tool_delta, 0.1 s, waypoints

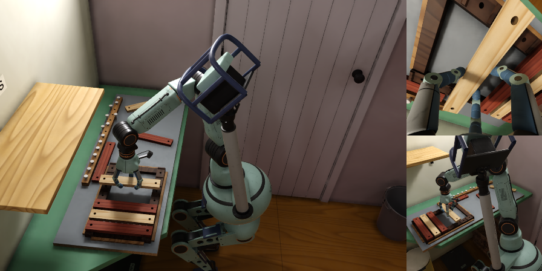R -220 1180 1067, 0 100 1, -5 1 -100, 53, tips 0 -27 147, 31 23 149, -30 23 149. Base. Camera 1262, 4 65 76, 100 -6 0

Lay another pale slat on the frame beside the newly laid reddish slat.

R502537501499500500486t500517494i494491498m505490498 B500500500
